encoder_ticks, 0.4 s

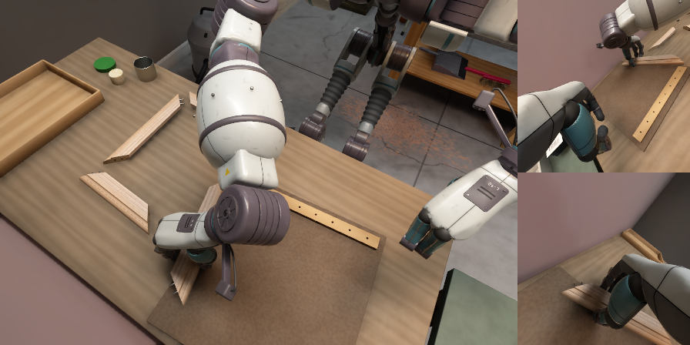R joints 135 2 -112 44 77 -98 115, 984 -51 31, 2 -3 -100, 24 -97 3, 41, tips 22 25 154, 30 85 155, 5 87 154. L joints 150 64 -103 107 89 -62 25, 767 300 159, -2 0 -100, -94 34 2, 3, tips 24 -41 133, 27 -75 135, 9 -54 92. Torso joints 292. Base. Camera 1097 162 640, -49 -28 -83, -53 85 3
3578,2065,773,2552,2922,928,3362,41,22,25,154,30,85,155,5,87,154,3756,2776,875,3260,3056,1340,2332,3,24,-41,133,27,-75,135,9,-54,92,292,0,0,2048

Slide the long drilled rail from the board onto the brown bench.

3611,2190,781,2782,2955,852,3543,17,23,39,151,29,76,153,6,82,153,3756,2775,875,3259,3056,1339,2332,3,24,-41,133,27,-75,135,9,-54,92,292,0,0,2048
